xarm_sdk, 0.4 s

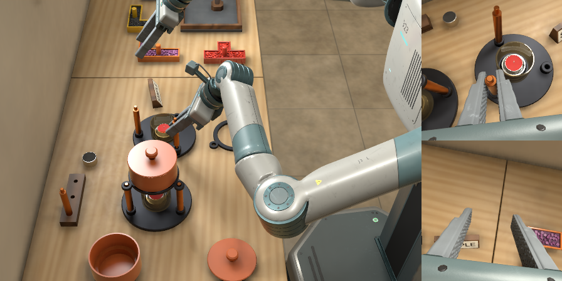R 725 -411 140, 58 -5 -82, -9 -100 0, 64. L 662 -109 97, 55 -25 -80, -41 -91 0, 15. Base. Camera 713 888 1122, -10 -67 -73, -99 14 1
right.set_servo_cartesian([724.9, -411.0, 140.5, -179.7, -35.3, -5.4])
right.set_gripper_position(425)
left.set_servo_cartesian([662.0, -108.6, 96.8, -179.7, -36.9, -24.6])
left.set_gripper_position(99)
base.move(0.0, 0.0, 0.0)

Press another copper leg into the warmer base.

right.set_servo_cartesian([724.7, -410.9, 140.7, -179.7, -35.3, -5.4])
left.set_servo_cartesian([662.2, -107.8, 76.5, -179.7, -37.0, -24.6])
left.set_gripper_position(0)
base.move(0.1, 0.0, 0.0)
